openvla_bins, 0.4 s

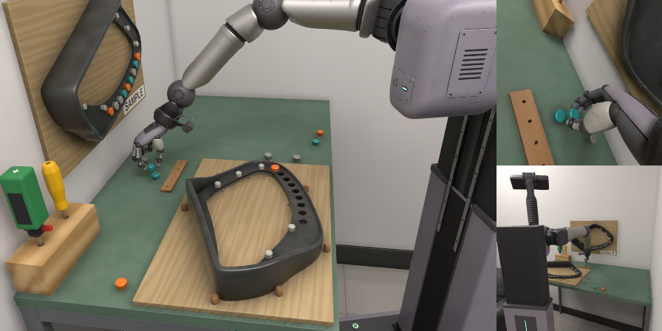R -251 -2 1125, 1 87 49, -95 16 -26, 16, tips 13 26 104, 20 55 105, 5 55 105, -8 34 50. Base. Camera 583, -1 -87 -49

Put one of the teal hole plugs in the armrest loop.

191 124 118 126 81 103 4 128 130 128 128 127 128 128 127 127 128 129 126 128 128 128
